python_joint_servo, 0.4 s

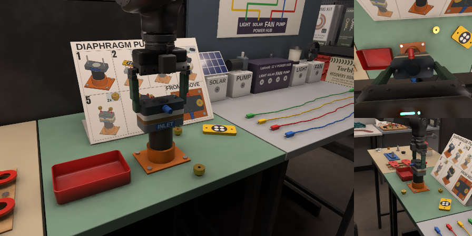R joints -74 40 66 0 74 25, 281 529 152, 0 0 -100, 75 -67 0, 110. Torso joints 430. Camera -204 329 340, 87 29 -40, 32 -95 1
arm.servo_j([-1.286, 0.690, 1.159, 0.004, 1.290, 0.443])
arm.gripper.move(0.110)
torso.move(0.430)

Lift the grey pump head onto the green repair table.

arm.servo_j([-1.288, 0.690, 1.158, 0.001, 1.294, 0.445])
arm.gripper.move(0.093)
